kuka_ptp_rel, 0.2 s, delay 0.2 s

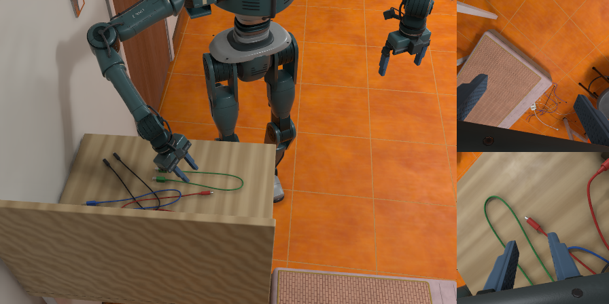R joints 54 76 -78 90 -74 49 -32, 451 -395 930, 25 39 -89, 58 -79 -18, 38. L joints 96 52 -84 96 -85 101 -135, 479 266 1159, 0 0 -100, 0 100 0, 110. Torso joints 508. Base. Camera 1384 -591 2162, -60 21 -77, 36 93 -2

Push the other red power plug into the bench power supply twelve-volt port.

R: PTP_REL {A1 -0.75, A2 -3.14, A3 0.51, A4 -4.17, A5 0.96, A6 2.47, A7 -11.98}
